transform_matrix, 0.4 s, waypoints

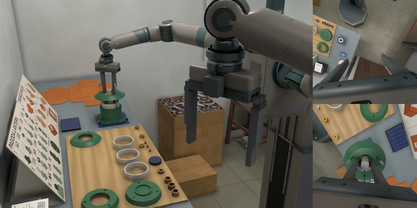R 564 -684 168, 0 0 -100, 83 -55 0, 48. L 478 476 438, 0 0 -100, -54 84 0, 128. Base. Camera 748 1001 770, -24 -90 -38, -96 27 -2
right matrix: 0.554 0.832 0.000 0.564 0.832 -0.554 0.002 -0.684 0.002 -0.001 -1.000 0.168; gripper: 0.048
left matrix: -0.839 -0.545 0.004 0.478 -0.545 0.839 0.000 0.476 -0.003 -0.003 -1.000 0.438; gripper: 0.128
base: 0.000 0.000 0.000

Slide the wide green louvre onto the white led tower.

right matrix: 0.539 0.842 -0.001 0.563 0.842 -0.539 0.002 -0.684 0.001 -0.002 -1.000 0.120; gripper: 0.054
left matrix: -0.842 -0.540 -0.003 0.478 -0.540 0.842 -0.004 0.477 0.005 -0.002 -1.000 0.438
base: -0.001 0.000 0.000
